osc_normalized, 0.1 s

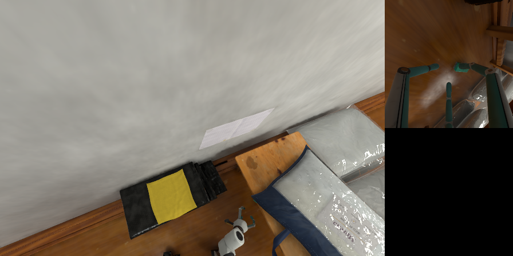R 423 -357 121, 32 -50 -81, 45 -67 59, 60, tips 0 -36 200, 31 18 200, -31 18 199. Base. Head -6 66. Camera 505 -10 1449, 41 -4 -91, -10 -99 0

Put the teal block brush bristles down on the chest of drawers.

[0.059, -0.090, -0.014, -0.073, -0.047, -0.004, 0.32, 0.000, 0.000, 0.000, 0.000, 0.000, 0.000, 0.000, 0.000, 0.000, 0.000, 0.000, 0.000, 0.000, 0.000]
